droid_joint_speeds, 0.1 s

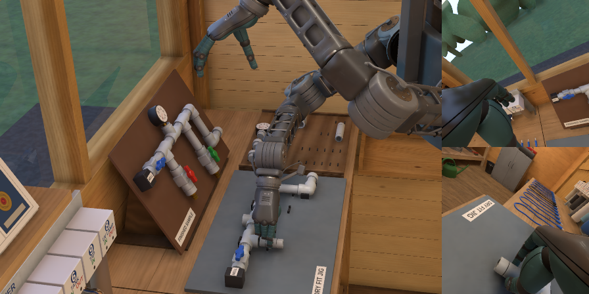R joints 52 20 -77 92 57 -53 -4, 467 87 36, 0 0 -100, 32 95 0, 9, tips 16 30 124, 16 64 125, 7 44 63, -10 42 56. L joints 111 34 -69 88 -104 101 -129, 565 143 553, 0 0 -100, -100 0 0, 96, tips 15 12 123, 21 -106 124, 4 -106 125, -13 -107 122. Torso joints 629. Base. Camera 686 1536 1107, -6 -88 -47, -99 10 -5

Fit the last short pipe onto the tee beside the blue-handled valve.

[0.00, 0.00, 0.00, 0.00, 0.00, 0.00, 0.00, 1.00, 0.000, 0.000, 0.000, 0.000, 0.000, 0.000, 0.000, 0.000, 0.000, 0.000, 0.000, 0.000, 0.00, 0.00, 0.00, 0.00, 0.00, 0.00, 0.00, 0.00, 0.000, 0.000, 0.000, 0.000, 0.000, 0.000, 0.000, 0.000, 0.000, 0.000, 0.000, 0.000, 0.000, 0.000, 0.000, 0.00]
